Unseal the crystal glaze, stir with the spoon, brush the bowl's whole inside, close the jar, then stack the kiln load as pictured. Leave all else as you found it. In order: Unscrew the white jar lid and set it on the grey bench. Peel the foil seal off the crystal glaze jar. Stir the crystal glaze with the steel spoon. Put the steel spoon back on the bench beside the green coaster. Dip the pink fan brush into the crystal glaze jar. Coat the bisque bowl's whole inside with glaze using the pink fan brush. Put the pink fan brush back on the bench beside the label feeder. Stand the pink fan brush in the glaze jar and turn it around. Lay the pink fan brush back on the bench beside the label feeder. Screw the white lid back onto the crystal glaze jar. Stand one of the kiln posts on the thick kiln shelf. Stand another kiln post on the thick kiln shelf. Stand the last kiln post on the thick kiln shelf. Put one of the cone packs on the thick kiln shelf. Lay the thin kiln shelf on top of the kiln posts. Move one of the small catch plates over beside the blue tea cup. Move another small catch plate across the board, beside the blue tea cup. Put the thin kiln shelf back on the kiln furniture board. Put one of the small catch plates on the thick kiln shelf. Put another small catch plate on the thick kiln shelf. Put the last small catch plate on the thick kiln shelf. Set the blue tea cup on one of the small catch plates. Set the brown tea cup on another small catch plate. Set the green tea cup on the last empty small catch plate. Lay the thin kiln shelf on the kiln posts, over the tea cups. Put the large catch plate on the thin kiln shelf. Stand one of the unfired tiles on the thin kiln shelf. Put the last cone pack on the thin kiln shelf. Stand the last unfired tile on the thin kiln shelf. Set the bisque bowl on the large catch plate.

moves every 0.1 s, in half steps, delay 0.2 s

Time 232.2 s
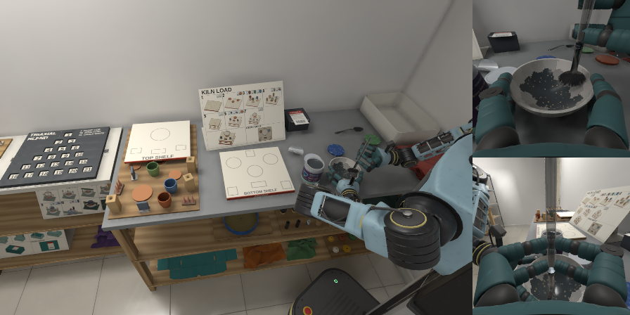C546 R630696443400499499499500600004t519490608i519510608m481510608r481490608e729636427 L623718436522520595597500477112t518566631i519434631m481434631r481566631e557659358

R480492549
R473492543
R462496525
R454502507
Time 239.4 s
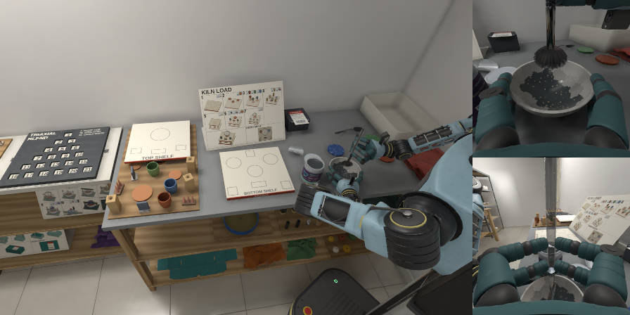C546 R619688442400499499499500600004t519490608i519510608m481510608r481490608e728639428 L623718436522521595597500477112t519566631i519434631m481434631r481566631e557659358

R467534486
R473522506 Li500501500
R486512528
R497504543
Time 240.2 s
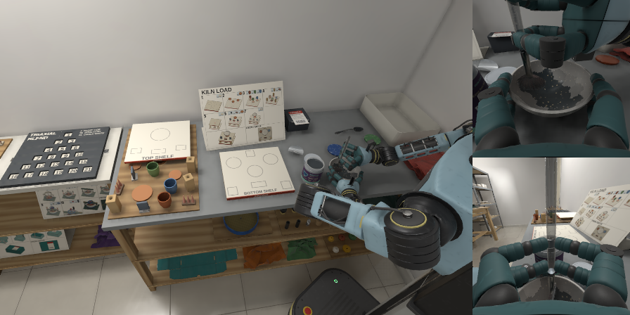C546 R612697446400499499499500600004t519490608i519510608m481510608r481490608e723649428 L623718436522521595597500477112t519566631i519434631m481434631r481566631e557659358

R540496533
R545494527
R548492519
R549490509
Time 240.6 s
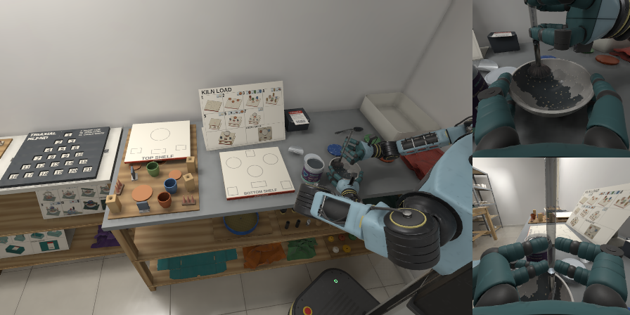C546 R618696453400499499499500600004t519490608i519510608m481510608r481490608e725645429 L623718436522520595597500477112t519566631i519434631m481434631r481566631e557659358

R543496491
R537502471
R527506457
R520506451
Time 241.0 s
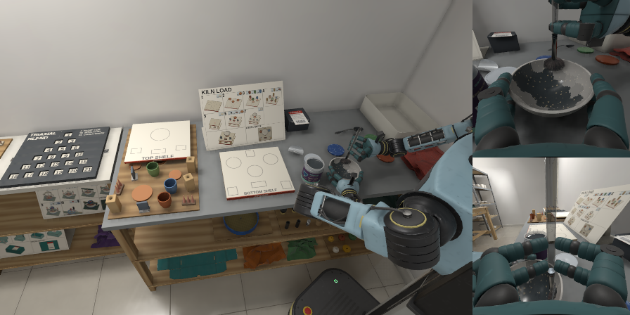C546 R627695453400499500500500600004t519490608i519510608m481510608r481490608e727639428 L623718436522520595597500477112t519566631i519434631m481434631r481566631e557659358

R511504446
R504502445t500505498
R494502444
R484500446
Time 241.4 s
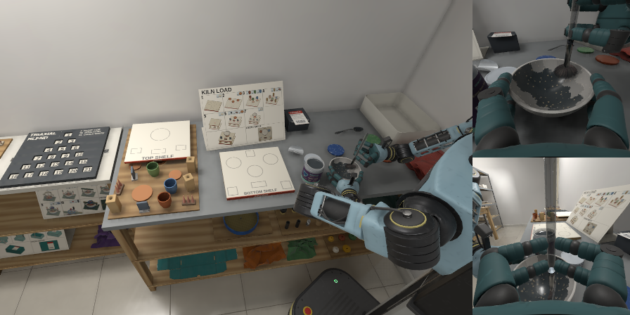C546 R630696444400499500500500600004t519490608i519510608m481510608r481490608e729637427 L623718436522520595597500477112t519566631i519434631m481434631r481566631e557659358

R476498449
R469498454
R462496461
R459494468
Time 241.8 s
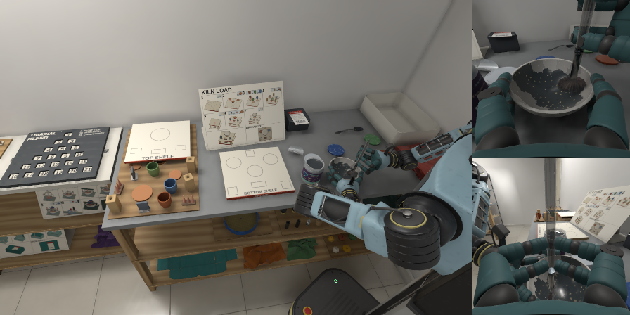C546 R627697436400499500500500600004t519490608i519510608m481510608r481490608e729639427 L623718436522520595597500477112t519566631i519434631m481434631r481566631e557659358

R462488482 Li500501501
R472484502
R486476522
R499470540
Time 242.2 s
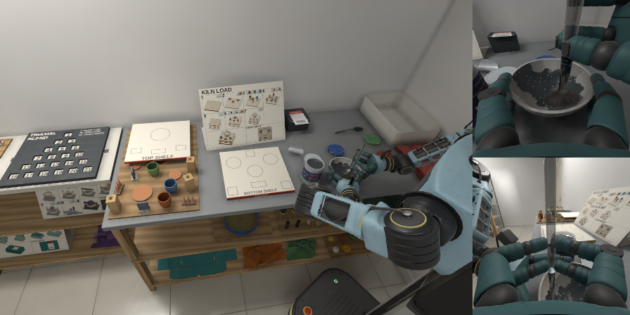C546 R620695431400499500500500600004t519490608i519510608m481510608r481490608e728642426 L623718436522520595597500477112t519566631i519434631m481434631r481566631e557659358

R508456551
R510450552 Lt499500499i500501500
R505460537
R502480518
